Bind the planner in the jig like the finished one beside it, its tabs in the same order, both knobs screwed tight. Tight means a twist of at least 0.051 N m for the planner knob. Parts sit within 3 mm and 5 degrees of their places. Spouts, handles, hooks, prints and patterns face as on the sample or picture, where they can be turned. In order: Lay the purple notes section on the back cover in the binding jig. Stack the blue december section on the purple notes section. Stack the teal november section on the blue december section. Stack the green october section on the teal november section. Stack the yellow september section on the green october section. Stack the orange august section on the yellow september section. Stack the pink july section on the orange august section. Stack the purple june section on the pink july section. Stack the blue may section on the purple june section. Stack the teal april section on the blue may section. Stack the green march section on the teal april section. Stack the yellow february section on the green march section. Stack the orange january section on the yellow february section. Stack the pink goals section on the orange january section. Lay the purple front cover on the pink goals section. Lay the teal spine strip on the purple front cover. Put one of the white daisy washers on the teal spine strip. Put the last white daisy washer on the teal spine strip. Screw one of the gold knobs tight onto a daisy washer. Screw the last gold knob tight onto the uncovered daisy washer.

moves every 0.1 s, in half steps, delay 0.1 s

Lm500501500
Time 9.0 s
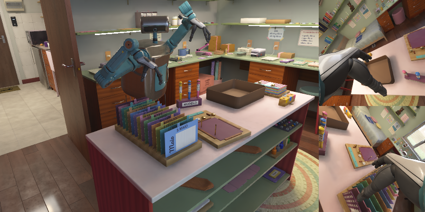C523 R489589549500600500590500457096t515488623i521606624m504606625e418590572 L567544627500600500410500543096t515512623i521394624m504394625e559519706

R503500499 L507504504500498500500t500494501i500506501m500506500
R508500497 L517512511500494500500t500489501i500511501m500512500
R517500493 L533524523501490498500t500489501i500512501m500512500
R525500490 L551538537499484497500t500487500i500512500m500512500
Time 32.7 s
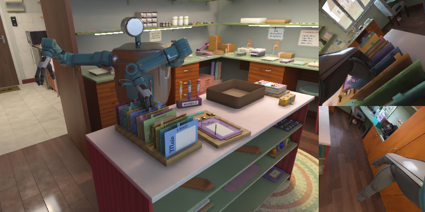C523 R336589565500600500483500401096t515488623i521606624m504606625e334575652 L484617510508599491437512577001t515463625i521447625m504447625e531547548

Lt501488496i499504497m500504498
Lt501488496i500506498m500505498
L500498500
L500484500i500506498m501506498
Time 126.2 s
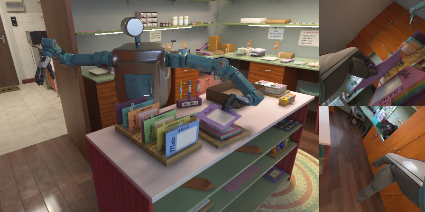C523 R336589565500600500483500401096t515488623i521606624m504606625e334576652 L586621517428555457547584528000t516459624i521446625m505446625e596582588

L502508501
L502514501502500496500
L500522500507500490500
L496528498510500485500
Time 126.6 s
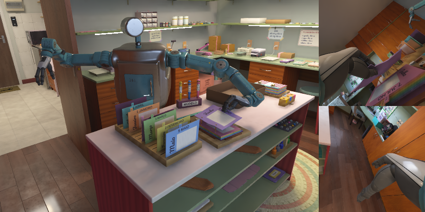C523 R336589565500600500483500401096t515488623i521606624m504606625e334576652 L586625517431559459551581530000t516459624i521446625m505446625e595583588

L496534498512500481500
L496538498513500479500
L496532498511500483500
L498524499506500488500
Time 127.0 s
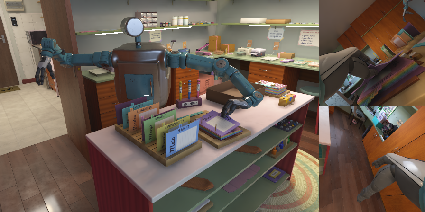C523 R336589565500600500483500401096t515488623i521606624m504606625e334576652 L586632517438570464560571536000t516459624i521446625m505446625e596582588

L498514499
hold
hold
hold
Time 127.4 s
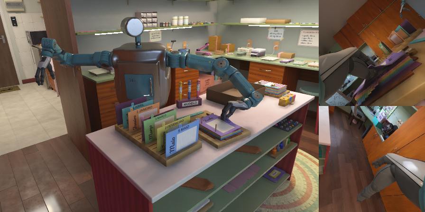C523 R336589565500600500483500401096t515488623i521606624m504606625e334576652 L586634517440572465562569537000t516459625i521446625m505446625e596582588

hold
Lt500491497i500506498m500503498
Lt500497499i500502499m500501499
Lt500501500i500499500m500499500
Lt500501500i500498500m500498500
Lt500501499i500497500m500497500
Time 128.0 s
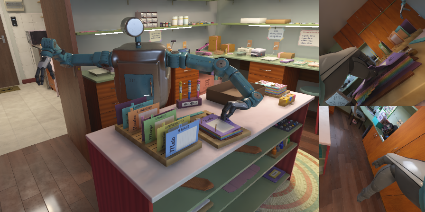C523 R336589565500600500483500401096t515488623i521606624m504606625e334576652 L586634517440572465562569537001t515461625i521446625m504446625e596582588

Lt500501499i500497500m500497500
Lt500506499i500494500m500494500
Lt500509500i500492500m500493501
Lt500507500i500494500
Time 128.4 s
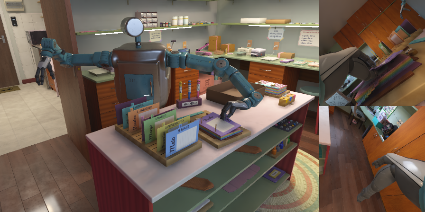C523 R336589565500600500483500401096t515488623i521606624m504606625e334576652 L586634517440572465562569537011t515466624i521440625m504440625e596582588

hold
hold
hold
L504498502
L512498506t500500501
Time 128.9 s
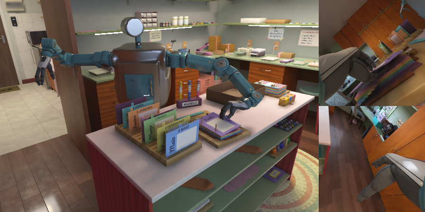C523 R336589565500600500483500401096t515488623i521606624m504606625e334576652 L586634517440572465562569537018t515470624i521437625m504437625e596582588

L526498515
L539498524
L546494528
L530492520502494501500
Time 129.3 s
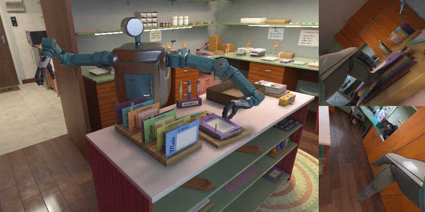C523 R336589565500600500483500401096t515488623i521606624m504606625e334576652 L592633521440572465562569537018t515470625i521437625m504437625e595584588

L509492509503486499500
L491488500501476498500
L479484492501468498500
L473480486502464496500
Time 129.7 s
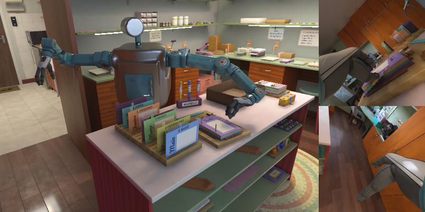C523 R336589565500600500483500401096t515488623i521606624m504606625e334576652 L593631522446573458557569545018t515470625i521437625m504437625e600578601

L471480483502462496500
L471478478502462496500
L469478473504462497500
L467478468504460497500
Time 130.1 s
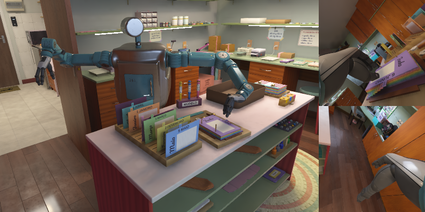C523 R336589566500600500483500401096t515488623i521606624m504606625e334576652 L588627517461575446544566561018t515470625i521437625m504437625e603575617

L467478463506460496500
L466478456506462496500
L465480449506462496500
L461480444511462496500
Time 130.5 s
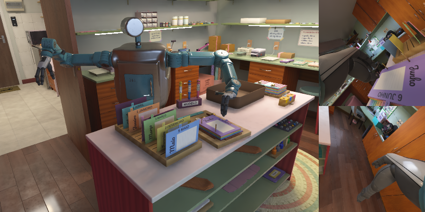C523 R336589566500600500483500401096t515488623i521606624m504606625e334576652 L581622508479578441525563574018t515470625i521437625m504437625e602576620

L458478441513464497500e496526455
L457474434514464498500
L456470428514464498500
L448468429517466497500
